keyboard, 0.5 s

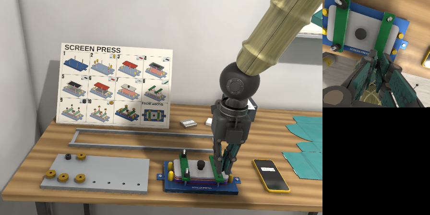R 189 439 559, 0 100 -1, 100 0 1, 10. Base. Camera 533, 3 46 89, 100 -7 0

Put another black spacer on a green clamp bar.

> d3 f12 j3 x7
